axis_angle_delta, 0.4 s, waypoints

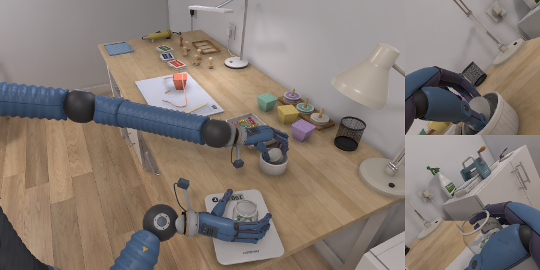R 879 -333 62, 92 32 -21, 33 -94 1, 110, tips 15 -24 140, 23 103 142, 6 99 142, -11 102 137. L 1073 -183 47, 53 -7 -85, -84 11 -53, 52, tips 15 -8 144, 23 -74 142, 6 -76 143, -11 -69 138. Camera 556 -746 680, 34 73 -60, 91 -42 0

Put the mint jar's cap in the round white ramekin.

right position: 0.0 0.0 0.0; gripper: 11.1; thumb: 0.0 0.0 0.0; index: 0.0 -0.1 0.0; middle: 0.0 0.3 0.0; ring: 0.0 0.1 0.0
left position: 0.0 -0.1 -0.6; gripper: 3.6; thumb: 0.1 -2.6 0.1; index: -0.2 1.7 -0.4; middle: 0.0 1.2 -0.4; ring: 0.0 0.1 0.0
